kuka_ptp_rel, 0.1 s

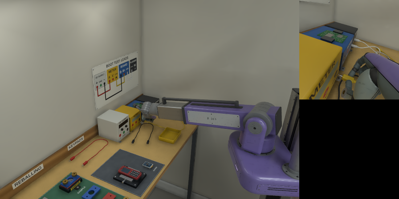R joints 32 78 144 -43 -57 110, 608 -466 29, 38 -19 -90, -44 -90 0, 0, tips 18 36 104, 19 58 104, 7 33 70, -8 29 64, -17 31 56. Torso joints 689. Base. Camera 442 953 845, 8 -91 -41, -100 -9 0

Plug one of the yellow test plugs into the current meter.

PTP_REL {A1 -0.05, A2 0.01, A3 2.7, A4 0.00, A5 -0.04, A6 0.03}
GRIP(0.5)
